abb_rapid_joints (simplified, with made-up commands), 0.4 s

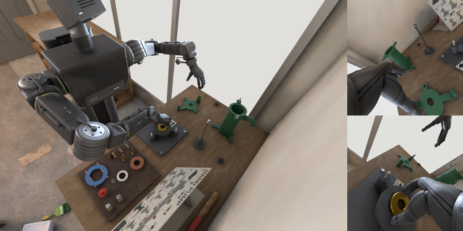R joints 89 0 -116 106 53 -34 43, 325 174 76, 2 -1 -100, 10 99 -1, 62, tips 13 2 105, 20 76 105, 5 76 105, -8 34 54, -18 33 49. L joints -53 47 70 134 76 -76 3, 294 457 205, 0 0 -100, -100 0 0, 81, tips 13 10 103, 18 -89 104, 3 -89 105, -11 -90 102, -24 -88 86. Torso joints 718. Base. Camera 717 -216 839, -40 50 -77, 71 70 7
T_ROB_R: MoveAbsJ [89.4,-0.4,-116.3,106.0,53.5,-34.5,42.9], v10, fine, tool0;
T_ROB_R: g_MoveTo 61.5;
T_ROB_R: Set_thumb [12.7,2.2,105.0];
T_ROB_R: Set_index [19.7,76.4,105.3];
T_ROB_R: Set_middle [5.1,76.3,105.4];
T_ROB_R: Set_ring [-8.1,33.7,54.0];
T_ROB_R: Set_little [-17.7,32.9,49.4];
T_ROB_L: MoveAbsJ [-52.8,46.8,70.1,134.1,75.9,-76.1,2.6], v10, fine, tool0;
T_ROB_L: g_MoveTo 80.6;
T_ROB_L: Set_thumb [12.6,10.3,103.3];
T_ROB_L: Set_index [17.7,-89.0,104.3];
T_ROB_L: Set_middle [3.3,-89.5,105.3];
T_ROB_L: Set_ring [-10.6,-90.1,102.1];
T_ROB_L: Set_little [-23.7,-87.8,85.8];
Set_torso [717.7];
Set_base [0.0,0.0,0.0];

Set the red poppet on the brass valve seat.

T_ROB_R: MoveAbsJ [90.3,-0.1,-115.8,106.7,54.4,-34.7,42.8], v20, fine, tool0;
T_ROB_R: g_MoveTo 61.7;
T_ROB_R: Set_thumb [12.8,1.4,105.0];
T_ROB_R: Set_index [20.5,75.7,105.3];
T_ROB_R: Set_middle [5.1,76.5,105.4];
T_ROB_R: Set_ring [-8.2,33.8,55.1];
T_ROB_R: Set_little [-17.3,33.0,49.4];
